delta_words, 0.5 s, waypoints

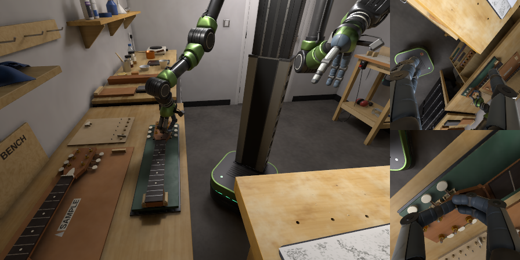R -134 507 741, -7 99 -13, -45 -15 -88, 0, tips 0 -8 129, 12 4 128, -12 12 132. L 398 208 573, -24 96 -17, -78 -29 -56, 126, tips 0 75 145, 12 -74 147, -12 -74 147. Base. Camera 557, -1 56 83, 100 2 0

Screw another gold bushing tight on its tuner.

R up 1 away 2 ccw 11 tipright 1 open 10t500494500i500507501m500503500 L right 0 tipaway 0 B500500500
